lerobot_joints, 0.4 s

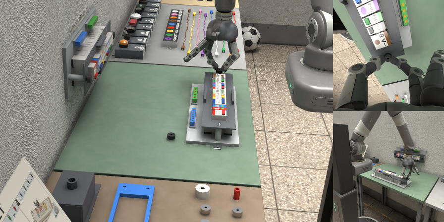R joints 73 28 31 124 -35 39 -12, 365 -311 101, 0 0 -100, 93 -37 0, 12, tips 0 -21 176, 30 120 161, 0 14 176, -30 122 159. Torso joints 821. Camera 418 1530 837, 7 -89 -45, -100 -9 4
{"j1.pos": 72.9, "j2.pos": 28.0, "j3.pos": 31.0, "j4.pos": 124.1, "j5.pos": -35.4, "j6.pos": 39.4, "j7.pos": -12.2, "grip.pos": 8, "thumb_x.pos": 0.0, "thumb_y.pos": -21.1, "thumb_z.pos": 176.5, "index_x.pos": 30.3, "index_y.pos": 119.6, "index_z.pos": 161.5, "middle_x.pos": 0.0, "middle_y.pos": 13.9, "middle_z.pos": 175.9, "ring_x.pos": -30.3, "ring_y.pos": 122.1, "ring_z.pos": 159.3, "t1.pos": 821.2}

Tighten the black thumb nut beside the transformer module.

{"j1.pos": 61.3, "j2.pos": 26.1, "j3.pos": 17.6, "j4.pos": 124.2, "j5.pos": -24.4, "j6.pos": 36.5, "j7.pos": 30.3, "grip.pos": 16, "thumb_x.pos": 0.0, "thumb_y.pos": -21.5, "thumb_z.pos": 176.8, "index_x.pos": 30.3, "index_y.pos": 123.2, "index_z.pos": 157.7, "middle_x.pos": 0.0, "middle_y.pos": 26.6, "middle_z.pos": 182.2, "ring_x.pos": -30.3, "ring_y.pos": 125.4, "ring_z.pos": 156.1, "t1.pos": 820.8}
